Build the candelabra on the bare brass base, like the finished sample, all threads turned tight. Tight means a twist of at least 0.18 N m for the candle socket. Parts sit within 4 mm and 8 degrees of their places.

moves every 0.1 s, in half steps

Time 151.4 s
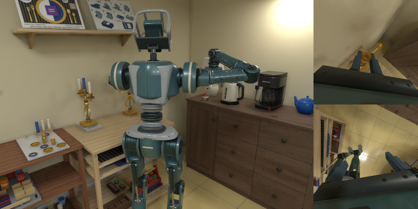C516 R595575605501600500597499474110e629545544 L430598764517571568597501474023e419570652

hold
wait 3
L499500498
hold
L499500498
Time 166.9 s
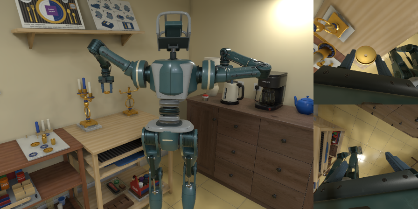C516 R621574633501600500598499481110e660545575 L400595660500600499597500477058e406507593

B555463432
B551466436
B547470442
B542474449
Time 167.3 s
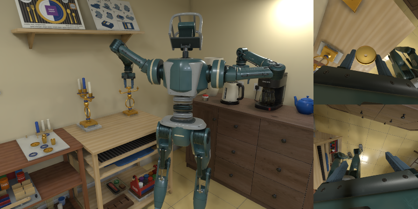C516 R650575632501600499593499463110e676545567 L438595700499600499591500459058e431507634

B535478457
B528482466
B520487475
B512493485
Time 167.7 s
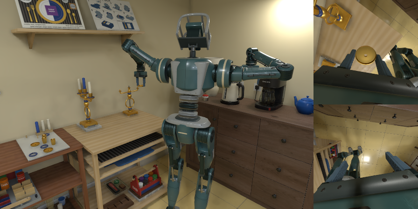C516 R667575629500600499588499452110e685545562 L464595720499600499586500449058e448507654

hold
hold
hold
hold
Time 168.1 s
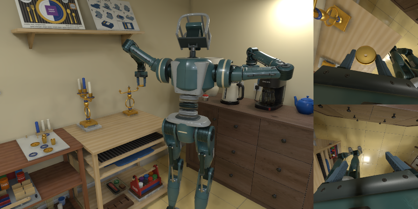C516 R666574629501600499588499452110e686545561 L464595721500600500586500449058e449507656

hold
hold
hold
L485500515
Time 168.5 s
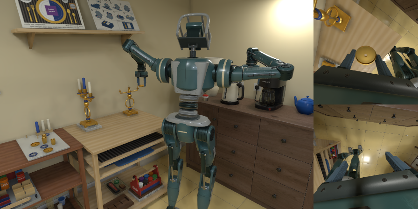C516 R667574629501600499588499452110e686545561 L464595721500600500586500449058e449507656

L468500530
L449500549
L434500564500498500500
L425500573
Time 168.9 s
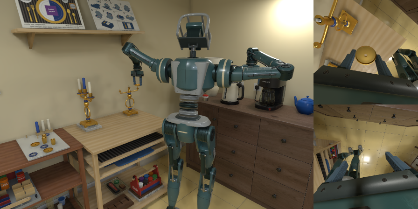C516 R667575629501600499588499452110e686545561 L454595730500600499586499449058e447512662

L423500577
L421498577
L423498577
L438500559501498502500
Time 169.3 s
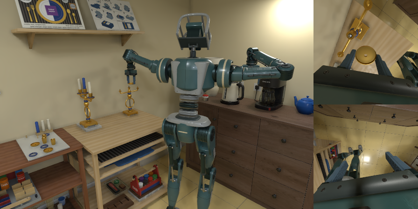C516 R667575629501600499588499452110e686545561 L436595748500600499586499450058e446525674

L455502544
L463498537
L468500535
L481508533
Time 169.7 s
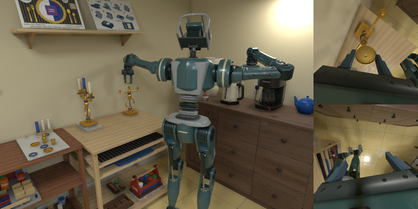C516 R667574629501600499588499452110e686545561 L429595756500600499587500450058e448535683

L494512532
L505516531
L508524523
L506526515
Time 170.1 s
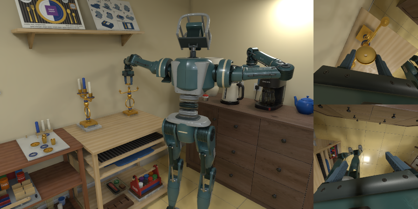C516 R667575629501600499588499452110e686545561 L430600761500600499587500450058e453536690

L503516505
hold
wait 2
L500500500
hold
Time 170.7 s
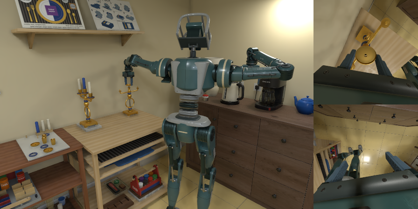C516 R667575629501600499588499452110e686545561 L430601762500600499587500450058e454536691

L500504500
L500508500
L500514500
L500516500
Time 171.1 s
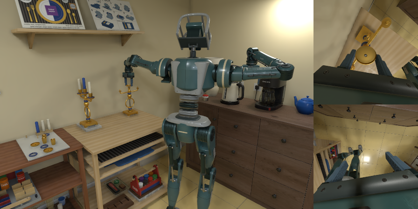C516 R667575629501600499588499452110e686545561 L430602762500600499587500450058e454537691

L500518500
L500516500
L500512500
hold
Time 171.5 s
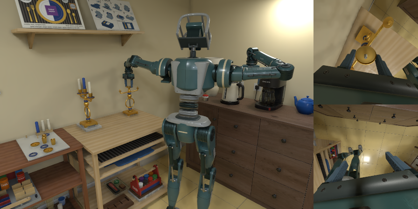C516 R667575629501600499588499452110e686545561 L430606762500600499587500450058e454538692

hold
hold
L500502500500500500513
hold
hold
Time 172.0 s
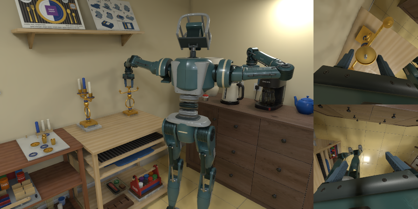C516 R667575629501600499588499452110e686545561 L430606762499600500587500450071e454538692

hold
L500492500
L502476499
L505462493
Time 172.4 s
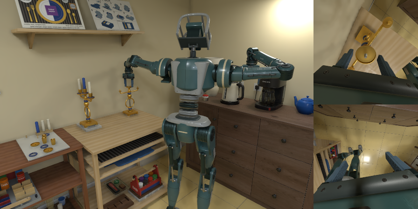C516 R667575629501600499588499452110e686545561 L430605762499600499587500450071e454537691

L514460484e475496470
L522466477
L525472474e470504464
L526482473e477492465
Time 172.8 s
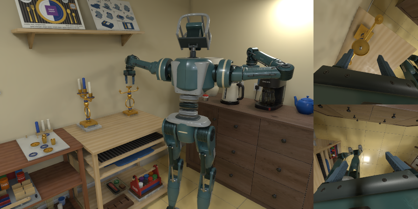C516 R667574629501600499588499452110e686545561 L434596757499600499587500450071e448537684

L528492472
L529498469
L526498468
L529498465
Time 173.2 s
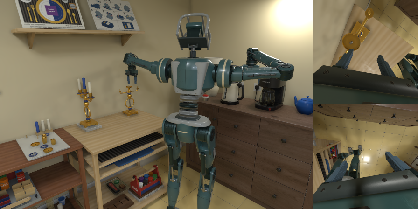C516 R667575629501600499588499452110e686545561 L440595751499600500587501450071e445531677

L544498450
L561500432
L569500421
L571500420
